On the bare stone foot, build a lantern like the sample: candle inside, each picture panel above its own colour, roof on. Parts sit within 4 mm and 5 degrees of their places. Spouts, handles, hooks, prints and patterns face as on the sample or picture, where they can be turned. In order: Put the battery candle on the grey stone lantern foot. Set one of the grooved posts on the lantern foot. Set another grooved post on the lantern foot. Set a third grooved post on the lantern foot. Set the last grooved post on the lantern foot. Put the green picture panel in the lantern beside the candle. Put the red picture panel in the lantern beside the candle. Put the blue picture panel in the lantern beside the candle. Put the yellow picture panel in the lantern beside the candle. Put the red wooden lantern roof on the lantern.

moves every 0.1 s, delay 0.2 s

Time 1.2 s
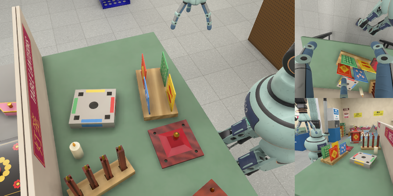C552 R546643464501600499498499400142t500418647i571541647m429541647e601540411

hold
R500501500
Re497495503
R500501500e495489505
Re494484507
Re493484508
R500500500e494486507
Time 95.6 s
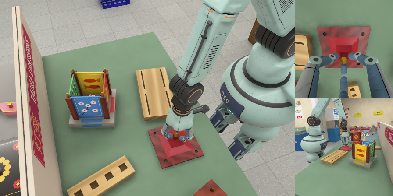C552 R529693363500600500480500402027t500479646i519511646m481511646e555548380

Rt500501500i497499499m502499499
Rt500512493i484491490m516491490
Rt500520487i474485481m526485481
R500500500t500520488
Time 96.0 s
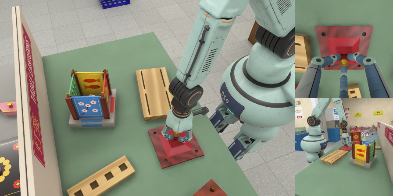C552 R529695363500600500480500402019t500482646i515509646m485509646e554550379

Rt500520488i474485482m526485482
Ri474485481m525485481
Rt500520488
hold
hold
R500498500
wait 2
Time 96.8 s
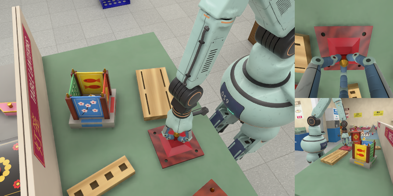C552 R529695363500600500480500402015t500484644i514508644m486507644e554550379

hold
R500493500
R499485500
R498472501
R497461503
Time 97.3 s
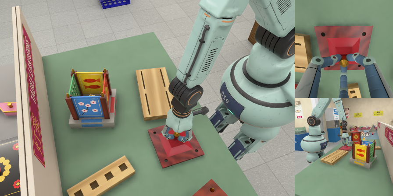C552 R529694363500600500480500402015t500484644i514508644m486507644e554549379

R492454506500502500500
R487452509500503500500t500521487i475485482m525486482
R480454512500504500500
R474458515500504500500
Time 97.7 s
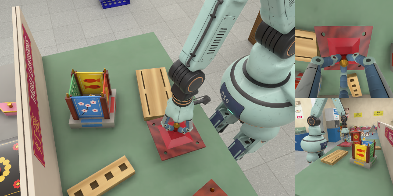C552 R527678364500600500479500402015t500484644i514508644m486507644e564540387

R468463519500504500500
R465469522500505500500
R462473523500505500500
R461477524501504500500
